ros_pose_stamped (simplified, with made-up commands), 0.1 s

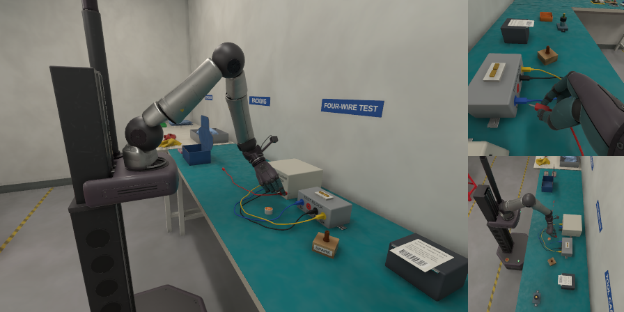R 532 -110 78, 52 -17 -84, -31 -95 0, 0, tips 15 37 124, 16 58 125, 7 45 63, -10 42 56, -22 42 51. Base. Camera 46 -779 444, 38 89 -27, 92 -39 1
pose: {position: {x: 0.5322, y: -0.1100, z: 0.0783}, orientation: {x: 0.947, y: -0.149, z: 0.281, w: 0.043}}
gripper: {position: 0.0000}
thumb: {thumb_x: 0.0151, thumb_y: 0.0367, thumb_z: 0.1240}
index: {index_x: 0.0158, index_y: 0.0579, index_z: 0.1250}
middle: {middle_x: 0.0069, middle_y: 0.0448, middle_z: 0.0626}
ring: {ring_x: -0.0104, ring_y: 0.0422, ring_z: 0.0559}
little: {little_x: -0.0221, little_y: 0.0424, little_z: 0.0509}
base: {forward: 0.0000, left: 0.0000, turn_left: 0.000}

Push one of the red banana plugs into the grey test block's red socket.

pose: {position: {x: 0.5431, y: -0.1631, z: 0.0635}, orientation: {x: 0.958, y: -0.039, z: 0.284, w: 0.011}}
thumb: {thumb_x: 0.0171, thumb_y: 0.0549, thumb_z: 0.1168}
index: {index_x: 0.0187, index_y: 0.0397, index_z: 0.1176}
middle: {middle_x: 0.0069, middle_y: 0.0443, middle_z: 0.0631}
ring: {ring_x: -0.0101, ring_y: 0.0420, ring_z: 0.0561}
little: {little_x: -0.0214, little_y: 0.0416, little_z: 0.0515}
